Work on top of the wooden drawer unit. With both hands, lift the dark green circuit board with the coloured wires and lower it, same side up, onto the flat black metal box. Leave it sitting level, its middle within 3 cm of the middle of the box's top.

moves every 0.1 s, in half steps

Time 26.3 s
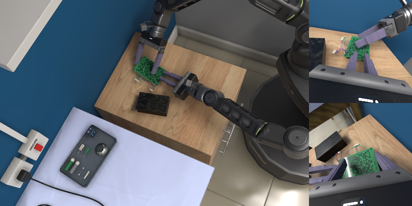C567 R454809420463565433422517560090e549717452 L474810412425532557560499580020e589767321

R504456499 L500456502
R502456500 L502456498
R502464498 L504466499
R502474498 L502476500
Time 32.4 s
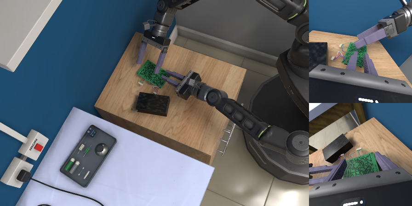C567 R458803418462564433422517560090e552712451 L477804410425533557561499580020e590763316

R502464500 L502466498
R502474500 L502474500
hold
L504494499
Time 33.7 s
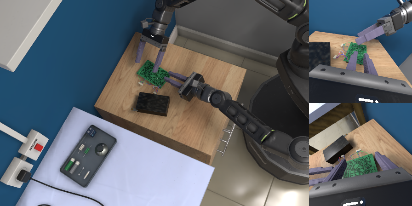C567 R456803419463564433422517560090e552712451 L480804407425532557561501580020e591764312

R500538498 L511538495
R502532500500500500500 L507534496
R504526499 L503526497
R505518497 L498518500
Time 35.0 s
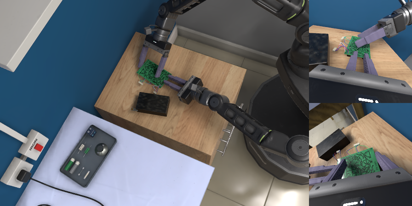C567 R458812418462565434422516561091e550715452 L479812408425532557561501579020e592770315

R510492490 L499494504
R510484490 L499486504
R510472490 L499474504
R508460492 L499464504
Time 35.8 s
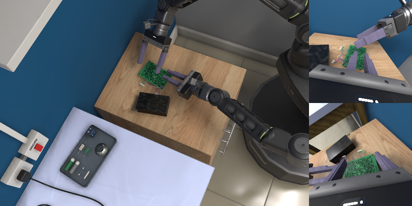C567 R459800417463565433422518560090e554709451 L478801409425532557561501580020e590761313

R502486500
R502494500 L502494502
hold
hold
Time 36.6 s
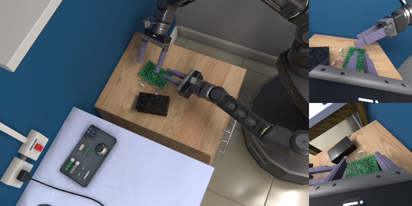C567 R459799417463565433422518560090e554708451 L478800409425532557561501579020e589756314

Le496466509
Le494472512
Le494470512
Re500502500 Le497472513
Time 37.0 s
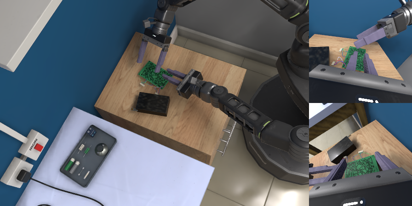C567 R459799417463565433422518560090e554708451 L478800409425532557561501579020e588750316

Le495474515
L502498498e497472515
Le498472517
Le498472519
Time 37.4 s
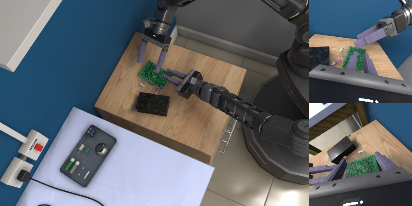C567 R459799417463565433422518560090e554708451 L478800409425532557561501579020e588744319

Le499472521
Le499472523
hold
Le499486515
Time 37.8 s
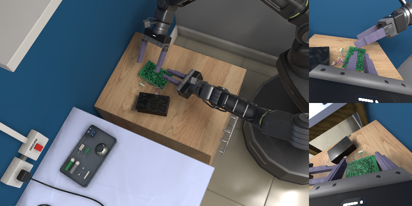C567 R459799417463565433422518560090e554708451 L478800409425532557561501579020e588738322

hold
hold
hold
R500496500500500500497 L502496502504494499503
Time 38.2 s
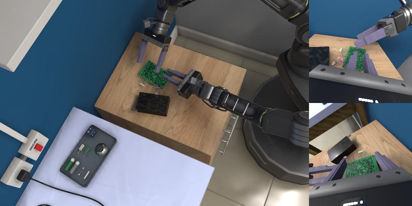C567 R459799417463565433422518560090e554708451 L478800409424532557560500580020e588737324

R500496500500498500493 L502496500508486498507e500486518
R498498502 L502496500510478498500e501482524
R498498502500500498487 L503496495512472497512
R497498503 L503494497514470497500
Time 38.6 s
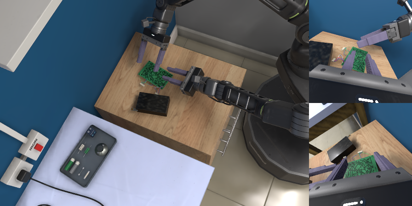C567 R458799417464565433422519559079e553709451 L478799409416529546546492589032e588733329

R497498503498500500488 L503496497514470497505
R498500502 L503496497514470497500
R498498502 L503496497514470497500
R496496501500500498500 L503498495514470497500
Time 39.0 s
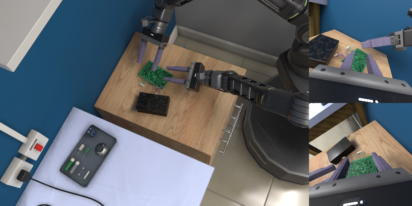C567 R457799418464564432422519559072e553710451 L479799408408528529524481595037e588730337

R497498503 L503498495514470497500
R498500502 L503496497514470497500
R498498502 L506496499514470497500
R497498503498500498500 L505498497514470497500
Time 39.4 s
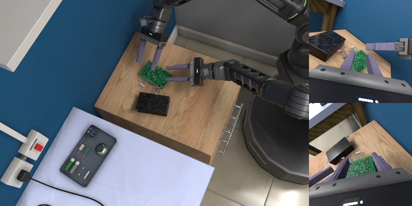C567 R456799418465564432422520559072e552711451 L479799407405528511502471596037e588732344

R497500503 L505496495514470497500
R498500502 L507498496512474497500
R500500500500498500497 L505500497510478498503
R500510500500498500497 L504512499508484498500
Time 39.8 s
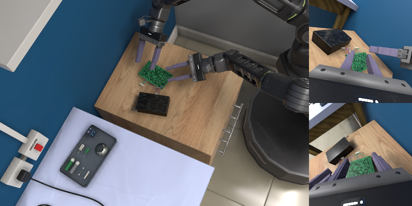C567 R455800419466564431422521558070e551714451 L480799407405530495484463591037e588735350

R500524500 L502524498506488499500
R502534498 L502534500504490499500
R503538497 L502538502504492501500
R504534499 L500534502502494502500
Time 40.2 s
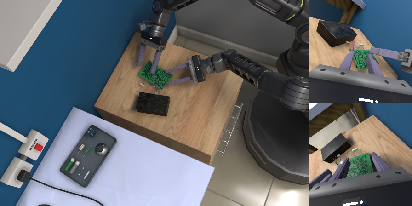C567 R455808419466564431421521558069e549718451 L480807407405531490477460589040e588742355

R506526499 L498526500
R507516496 L498518502
R509510494 L497510505
R511504493 L494504508
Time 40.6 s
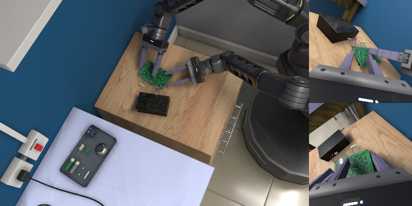C567 R457812418466564431422521558069e548720452 L479811408405531489477460589040e589747358

R511498493 L494500508
R511496493e498494492 L493496506
R508498492 L495496503
R508498490 L497496505
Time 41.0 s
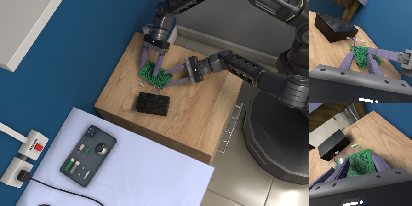C567 R457812418465564432422520559070e549718451 L477812408406531488476460588041e589749360

L497496505
hold
hold
R510492491 L497490505
R510484490 L497480505
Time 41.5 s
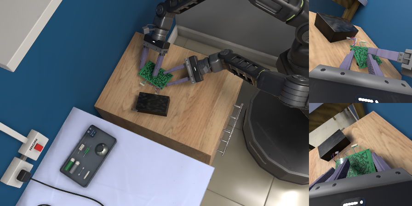C567 R457811418465564432422520559070e549717451 L477811408406531488475460588041e589749360

R510472490 L497466505
R510462490 L497458505
R510456490 L497452505
R510458490 L497454505
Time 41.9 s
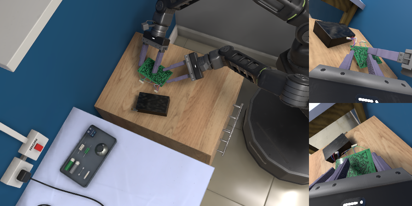C567 R458804418465564432422520559070e551713451 L477804408406531488475460588041e589744358

R510466490 L497462505
R510476490 L495470505
R510486490
L497490505
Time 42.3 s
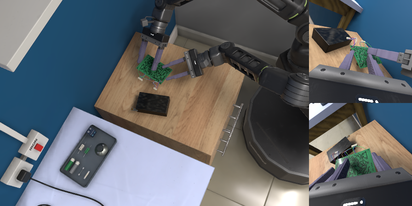C567 R457799418464564432422520559070e553710450 L477799408406531487475460588041e589741357

L497494505
hold
R509498486 L497494503502502502500
R508490472497492497500 L496486491502498502500
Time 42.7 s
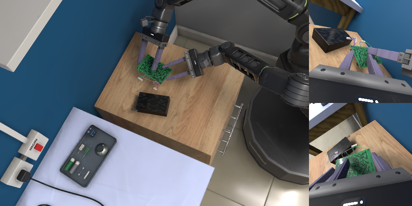C567 R457799418465564432422520559070e553710450 L477799408406532487475460588041e589741357

R507482451497486497500 L496478472500494502500
R504480429497480497500 L494476454500488502500
R502484411497476497500 L493478440500482502500
R502492401498474498500 L493486432500478502500
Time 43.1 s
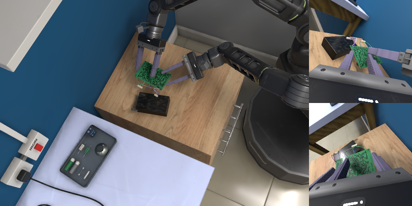C567 R456795405473564428416520550070e549712446 L477795398408532477465461585041e589738355

R504496399498472498500 L492492428500478502500
R505500403499474496500 L493498432502480502500
R507506412499476496500 L492502438501482504500
R509512430498480498500 L491508453501486504500
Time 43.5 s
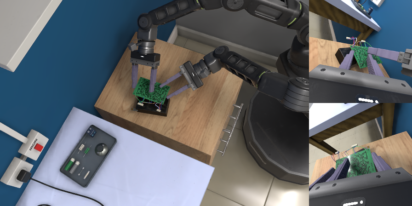C567 R455795387486565425408520535070e543720437 L476796383413532461451460577041e588740353

R508518447498486498500 L492512467500490502500
R512516462497490497500 L493510477500494502500
R513516475499492496500 L493510487
R513516485 L495510495
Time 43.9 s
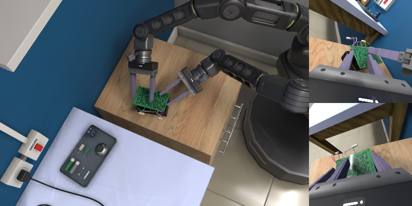C567 R454799380491564424406520528070e540726434 L476799378416532455446460574042e588743353

R512512491 L494506499
R513508495 L494502501
R513508495 L494500501
hold
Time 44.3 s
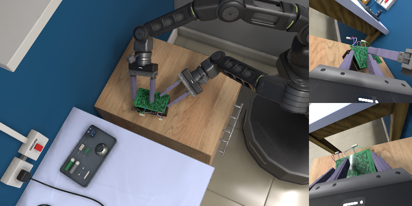C567 R454801379491564424406520528070e540727433 L476801378416532455446460574041e588744353

L494498501500502502500
hold
hold
R507502494 L500500500
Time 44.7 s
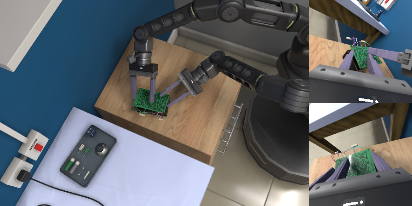C567 R454801379491564424406520528070e540727433 L476801378417532455445460574041e588745354

R501502496 L508500498
R494498499 L511498495
R489492505500500498526 L513492493500502502525
R491482504 L513482495
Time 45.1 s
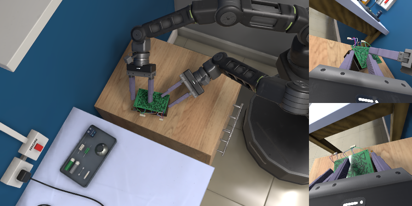C567 R452801379493564424406522527069e538732432 L478801377416531456447460574040e587742351

R493472506500500500540 L516470498500500500540e503468495
R494454510500500500540 L521454503500500500540e509448502
R498440519500500500532 L531440511500500500540e515432511
R511432532 L542432523500500500540e524422523
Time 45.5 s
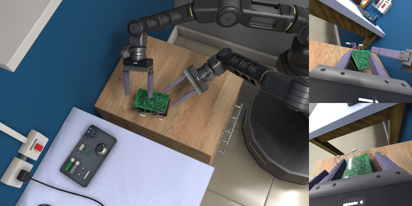C567 R451792382493564424406522527096e539731432 L482792378415531457447460575059e589731351

R524434544 L551432536500500500540e533422536
R529446547 L552446539500498500540e536438543
R530462540 L545464535500498500533e532456542
R519482522 L525482521e518478527
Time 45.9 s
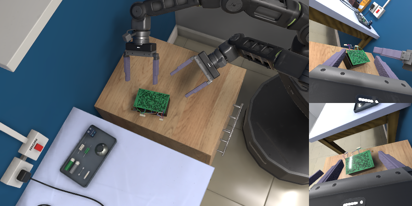C567 R456781391493564424406522527110e544719438 L492780386415530457447459575095e596717359

R508494506 L510494506e507496511
hold
hold
hold
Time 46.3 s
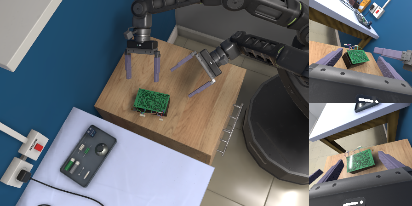C567 R456781392493564424406522527110e544719438 L493780387415531456447460575110e597716360

hold
hold
hold
hold
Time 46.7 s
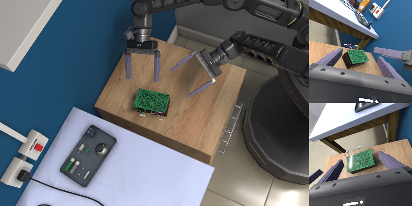C567 R456781392493564424406522527110e544719438 L493780387415531456447460575110e597716360

hold
hold
hold
hold
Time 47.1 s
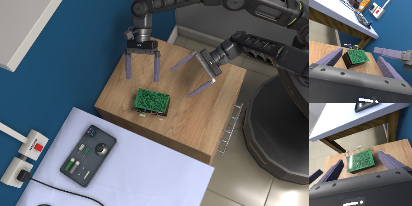C567 R456781392493564424406522527110e544719438 L493780387415531456447460575110e597716360

done
